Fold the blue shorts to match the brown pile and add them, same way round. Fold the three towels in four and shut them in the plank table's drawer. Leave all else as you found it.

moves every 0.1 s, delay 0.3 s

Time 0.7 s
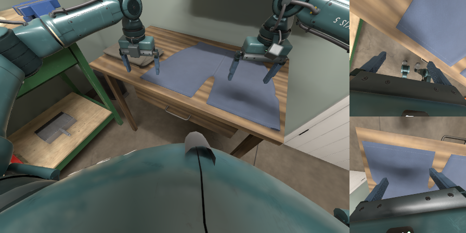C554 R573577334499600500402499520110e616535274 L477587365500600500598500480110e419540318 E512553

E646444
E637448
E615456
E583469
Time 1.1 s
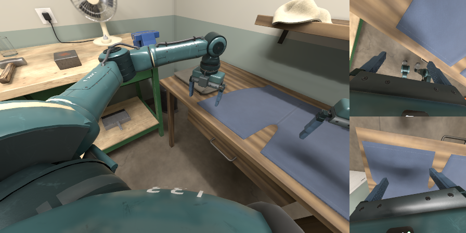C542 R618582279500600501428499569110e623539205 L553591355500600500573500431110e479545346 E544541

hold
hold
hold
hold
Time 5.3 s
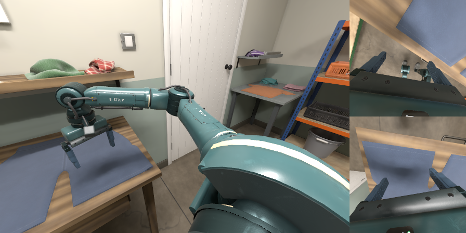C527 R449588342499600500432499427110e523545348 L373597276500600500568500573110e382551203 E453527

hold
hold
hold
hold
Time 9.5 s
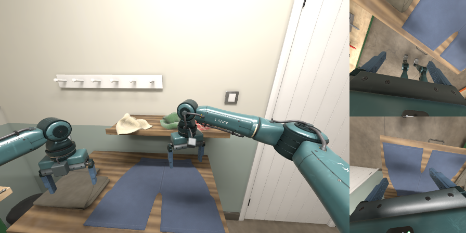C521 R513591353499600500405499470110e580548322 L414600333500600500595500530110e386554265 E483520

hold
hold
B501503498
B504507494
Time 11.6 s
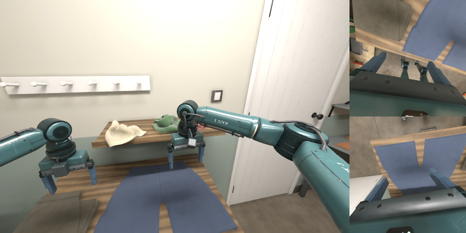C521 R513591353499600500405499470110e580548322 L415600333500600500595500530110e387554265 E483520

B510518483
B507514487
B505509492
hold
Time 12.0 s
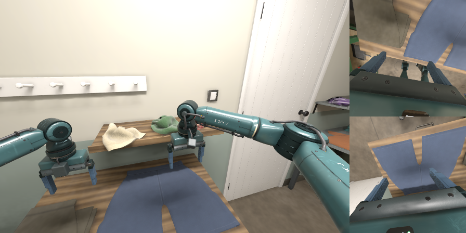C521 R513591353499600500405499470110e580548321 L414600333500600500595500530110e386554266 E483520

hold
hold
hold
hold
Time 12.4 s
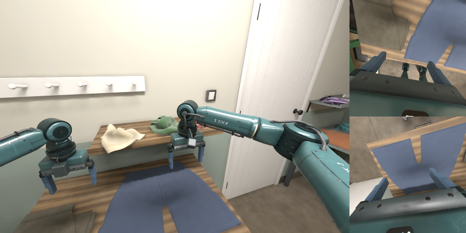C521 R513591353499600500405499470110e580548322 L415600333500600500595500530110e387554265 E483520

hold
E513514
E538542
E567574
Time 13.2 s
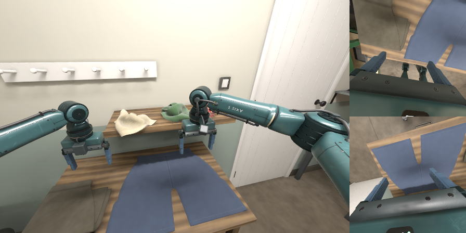C534 R540585348499600500400499491110e599542303 L440594350500600500600500509110e397548289 E495534

hold
hold
hold
hold
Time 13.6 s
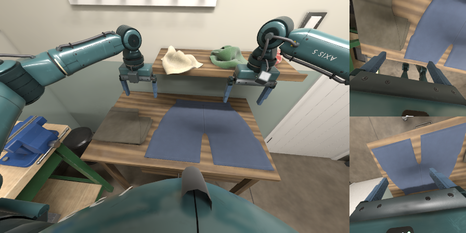C549 R566579338499600500401499514110e613536281 L468589362500600500599500486110e414542312 E508548

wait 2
L501500500
R501500499 L502500500 B500499502
R502500498500501500500 L503500500500501500500 B500499504
R504500496 L504500501 B501499506
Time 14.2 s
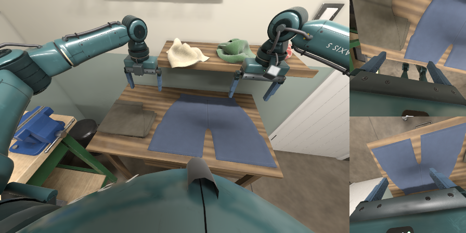C549 R567579337499600500401499515110e614536280 L470588362500600500599500485110e415542313 E509549

R505500495500502500500 L505500501500502500500 B501498507
R505500495500502500500 L507500501500502500500 B502498509
R506500493500502500500 L509500500500502500500 B502497511
R507500492500502500500 L510500501500503500500 B502497513
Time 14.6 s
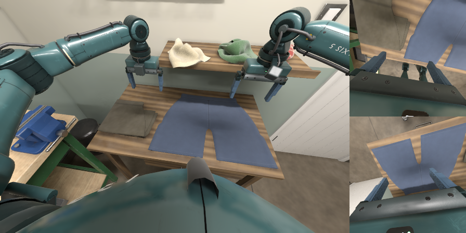C549 R569579336499600501401499517110e615536278 L472588363500600500599500484110e416542314 E509549

R508500491500503500500 L510500501500503500500 B502497514
R509500490500503500500 L512500501500503500500 B502497516
R509500489500504500500 L513500501500503500500 B503496517
R510500489500504500500 L514500501500504500500 B503496519
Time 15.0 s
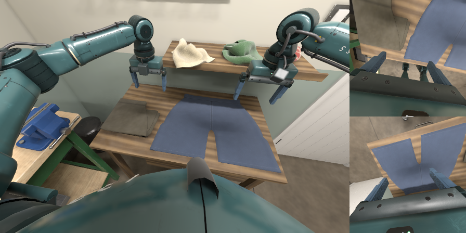C549 R571579333499600501402499520110e618537275 L476588363500600500598500480110e419542315 E509549

R511500488499504500500 L515500500500504500500 B503495520
R511500486499504500500 L516500500500504500500 B503495521
R510500485500504500500 L517500499500504500500 B504495522
R511500485500505500500 L517500499500505500500 B504495523
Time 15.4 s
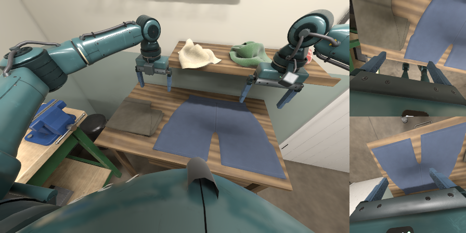C549 R576579328499600501403499526110e622537270 L481588363500600500597500475110e424542316 E509549

R511500485500505500500 L517500500500505500500 B504495523
R511500484500505500500 L518500499500505500500 B504495524
R511500483500505500500 L519499498500505500500 B504494525
R511500483500505500500 L518500498500505500500 B504494525
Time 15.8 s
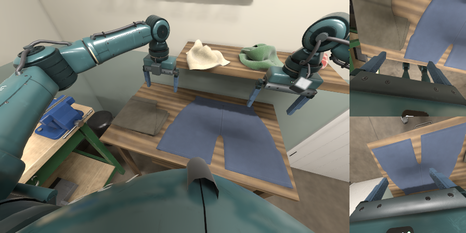C549 R581579320499600501406499533110e626537262 L490588363499600500595500467110e431542318 E509549

R510500483500505500500 L518500498501505499500 B504494524
R510499483500505500500 L518500498501505499500e513497502 B504495525
R509499483500505500500 L518500498500505500500e514496501 B503495525
R509500482500505500500 L518500497500505500500 B503495524
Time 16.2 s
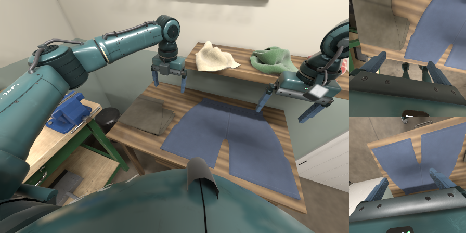C549 R585579314499600501408499539110e630538256 L496588362500600500592500461110e436542319 E509549

R509500482499504500500 L518500496500505500500 B504494524
R509500483499504500500 L517500496500504500500 B504494523
R508500484500505500500 L516500497500504500500 B504495523
R507500484500505500500 L515500496500504500500 B503495522
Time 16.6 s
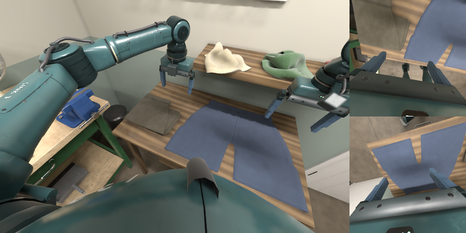C549 R588579307499600501411499545110e633538248 L504588361500600500589500454110e443541320 E509549

R506499485500504500500 L515499496500504500500 B503496521
R506500486500503500500 L514500496500504500500 B503496519
R505500486500503500500 L513500496500504500500 B503496518
R505500487500504500500 L512500497500503500500 B503496517
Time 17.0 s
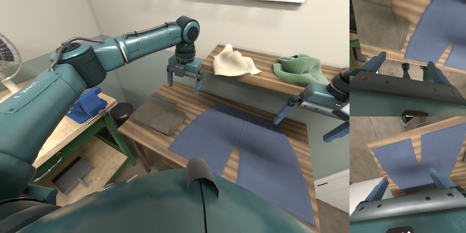C549 R591579300499600501414499551110e635539241 L511588360500600500586500449110e448541320 E509549

R505500488500503500500 L511500497500503500500 B503496515
R504500490500503500500 L509500497500503500500 B502497514
R503500491 L509500497500503500500 B502497512
R502500492499502500500 L507500497500502500500 B501498511
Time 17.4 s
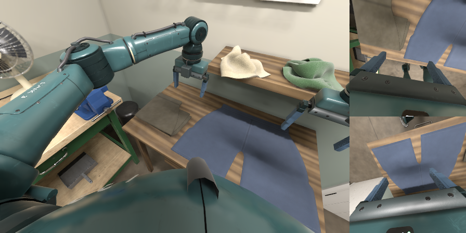C549 R594579294499600501417499555110e636539234 L516588358500600500584500445110e453541319 E509549

R502500493499502500500 L506500498 B501498509
R502500495 L505500499500501500500 B501498507
R501500496500501500500 L503500499 B501499504
L502500499500501500500 B501499503
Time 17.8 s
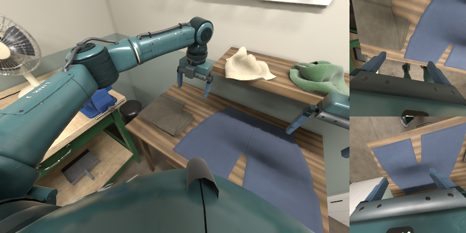C549 R595579291500600500419499558110e636539230 L519588357500600500582500442110e456541319 E509549

R500500499
hold
hold
hold
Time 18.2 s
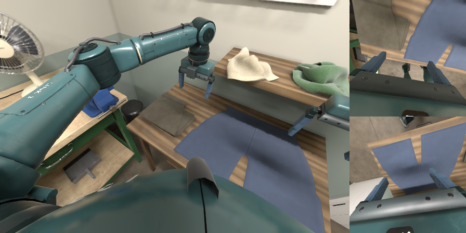C549 R595579290499600500419499559110e636539229 L520588357500600500581500441110e456541319 E509549

hold
R500502500 L500502500
R500506500e500506500 L500506500e500506500
R500512500e500513500 L500512500e500512500
R500518500e500519500 L500518500e500518500
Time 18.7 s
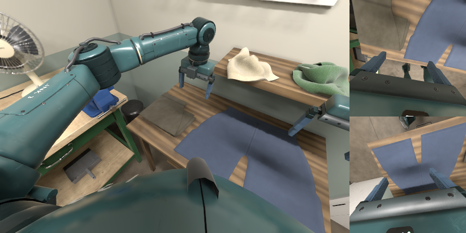C549 R595579290499600500419499559110e636539229 L520589357500600500581500441110e456541319 E509549

R500522500e500521500 L500522500e500522500
R500527500e500522499 L500527500e500525500
R500525500e500522499 L500525500e500523500
R500523500e500522500 L500523500e500522500
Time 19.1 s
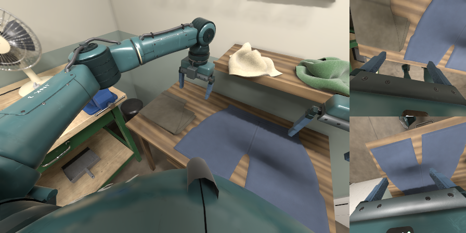C549 R595580290499600500419499559110e636538229 L520589357500600500581500441110e456540319 E509549

R500521500e500522500 L500521500e500522500
R500522500e500522500 L500522500e500522500
R500522500e500522500 L500522500e500522500
R500522500e500522500 L500522500e500522500
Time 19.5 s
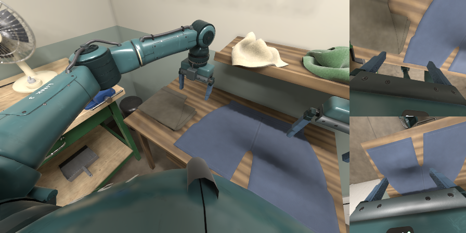C549 R595581290500600500419499559110e636539229 L520590357500600500581500442110e456542319 E509549

R500521500e500522500 L500521500e500522500
R500521500e500522500 L500521500e500521500
R500522500e500522500 L500522500e500522500
R500522500e500522500 L500523500e500522500
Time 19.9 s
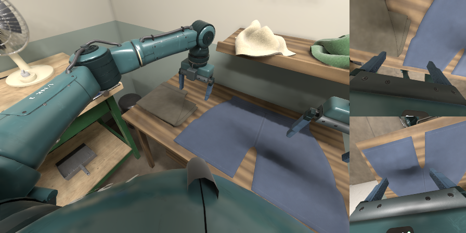C549 R595581290499600500419499559110e636539229 L520590357500600500581500441110e456542319 E509549

R500521500e500522500 L500522500e500522500
R500522500e500522500 L500521500e500522500
R500522500e500522500 L500521500e500522500
R500519500e500521501 L500519500e500520500
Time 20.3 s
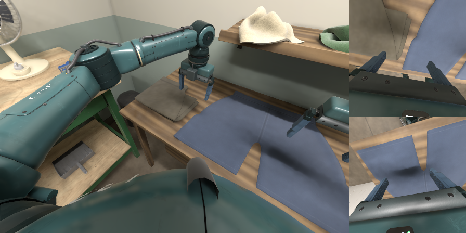C549 R595581290499600500419499559110e636539229 L520590357500600500581500441110e456542319 E509549

R500514500e500519501 L500514500e501517500
R500507500e500512501 L500507500
R500502500
hold
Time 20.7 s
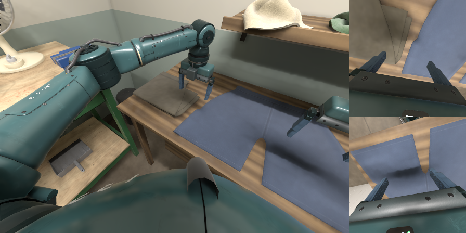C549 R595580290499600500419499559110e636539229 L520589357500600500581500442110e456542319 E509549

hold
hold
hold
E491499
E467495
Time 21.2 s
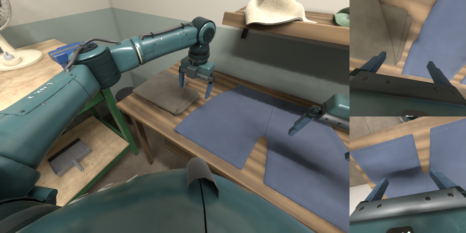C549 R595579290499600500419499559110e636539229 L520588357500600500581500441110e456541319 E509549

E434489
E404484
E389482
E394483
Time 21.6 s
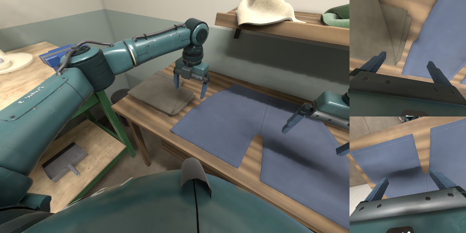C548 R588579299499600500413499549110e635540244 L506589358500600500587500451110e447542313 E502548

E419487
hold
hold
hold
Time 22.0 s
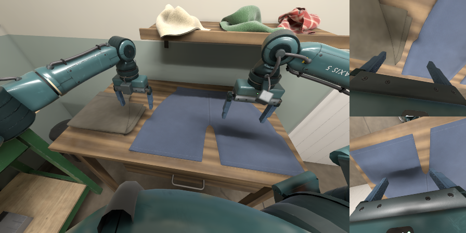C544 R549581329499600500400499508110e616541299 L450590347500600500600500492110e416543281 E477544

hold
hold
hold
hold
R499503500500504500500 L500501499500498500500
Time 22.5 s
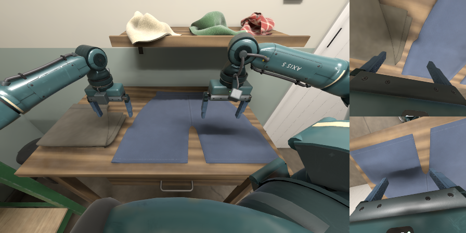C543 R542581332499600500400499500110e611541307 L442591343500600500600500500110e412544275 E473543

R498505500499508501500 L500502498499496499500
R498506500499510501500 L500502497499495499500
R498506501499511501496 L500502496499494499496
R497507501499511501500 L501502496498494498500
R496507501498512501500 L500503496498494498500
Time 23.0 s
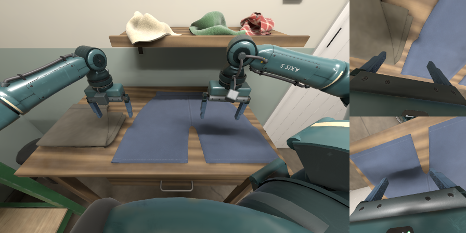C543 R541583332498600499400499510110e611542307 L442591342501600499600499504110e412544274 E473543

R496507501498513501500 L501503496498494499500
R496507501499513501497 L501503495499493499497
R496508502499513501500 L501502495499493498500
R496508502498514501500 L500502495498492498500
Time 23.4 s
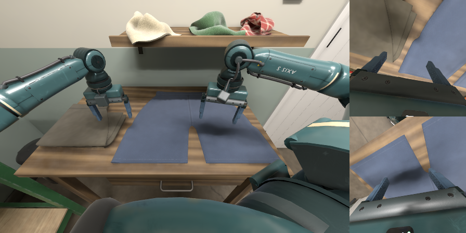C543 R540586332497600497404498527106e610542307 L442592340503600497599497513106e411545274 E473543

R495508503498515502500 L500503496498492498500
R495508503499516502496 L500503495498492498496
R494508503499516501500 L500503495498492498500
R494508504498516501500 L501503495498492498500
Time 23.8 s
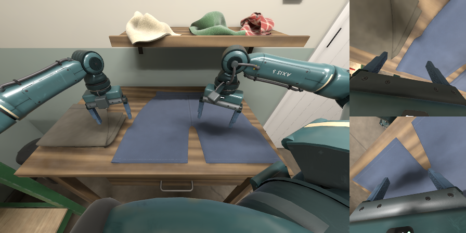C543 R538589333494600495412497546103e610543308 L442593338506600495597495524103e409547273 E473543

R493507505498517502500 L501504495498492498500
R493507505498517502496 L500503494498491498495
R493507505498517501500 L500503494498491498500
R493508506498518501500 L501503494498491498500
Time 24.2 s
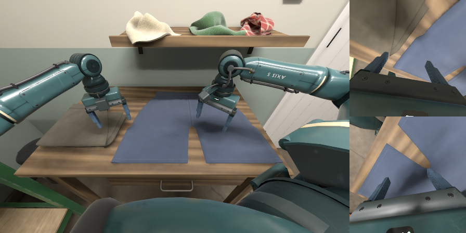C543 R535592335491599495425497567099e609544309 L443595336510599493593493536099e407548272 E473543

R492507506498518502500 L501504494498491498500
R492507506498518502496 L500503494498490498496e493501495
R492506506498518501500e497499504 L501503494498490498500
R491506507499518502500e495498505 L501503495498491498497
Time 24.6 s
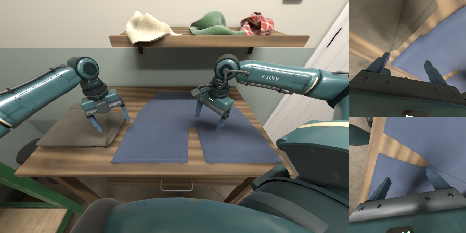C543 R532595337487599494445498584095e607545311 L443596333514599492587492548094e405550270 E473543

R491505508499518503500 L501504494497491498500
R491505508499518504496 L500504494497490498500
R490505508501518506500 L501503494498490498500
R489505509502518508497 L501504494498490498496
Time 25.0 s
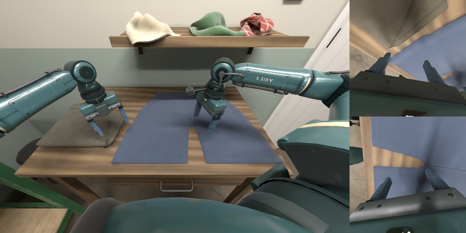C543 R528598340483598495470499595091e606545312 L443597331518598491579491560087e403551268 E473543

R489504510502517508500 L501503494498490497500
R489503512503517508500 L501503495498490497497
R489503513503517509500 L500504494498491498500
R489503513502517509495 L500504494498491498500
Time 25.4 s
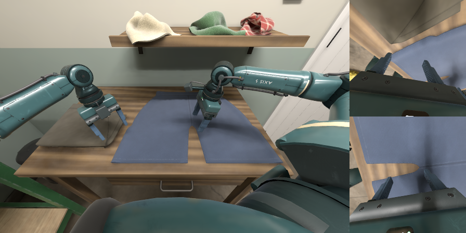C543 R524600344473596502496496600084e606546312 L443599328522597491569491572083e400554266 E473543

R488503514502517508500 L501503494498490498500
R487502516503517508500 L501503495497490498496
R488502516503517508500 L501503495497491498500
R488502517502516508495 L501503495498491498500
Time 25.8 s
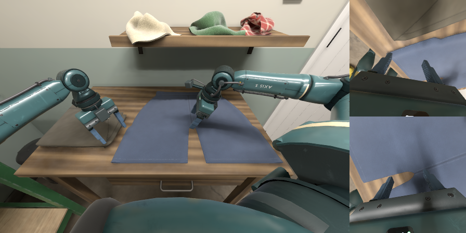C543 R519601350464592514522494597079e607547311 L444600326526596492558491581080e397556263 E473543

R487502518502516508500 L500503494498491498500
R486502519502516508500 L500504494498491498495
R486502520503516508500 L501504495498491498500
R487502520503516508496 L501503495498491498500
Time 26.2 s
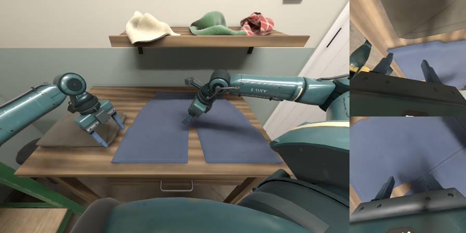C543 R514602357458587526545495589074e605548313 L444602324530595492546493589076e395558261 E473543

R486502520502516507500e489502510 L500503495498491498500
R485501522502515507500 L500503495498491498496
R484501524503511505500 L500503496498492498500
R484503525503507503496 L501502496498492498500
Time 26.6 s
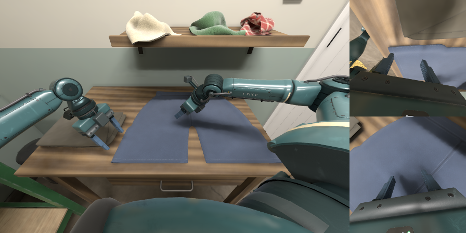C543 R508603366456581539565498576070e601550316 L444603322534594494533494594071e393560258 E473543

R482503529502505502500 L501502496498492498500e495501494
R480502532502504502500 L500503496498493498497e494500493
R479501534503504502500 L500503496499493498500
R479501535503504502497 L501503496499493498500
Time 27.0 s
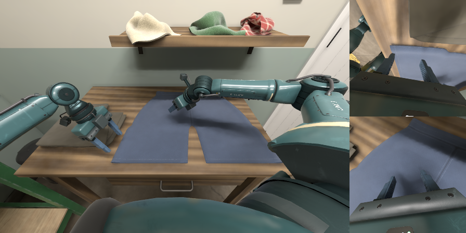C543 R501604377457577547574500567066e593553322 L444604320537593496521496598067e391561256 E473543

R479501535503504502500 L500502496498493499500
R479502535503504502500e468503513 L500502496498494499497
R479502535502504502500 L500502497499494499500
R480501534502504502497 L500502497499494498500
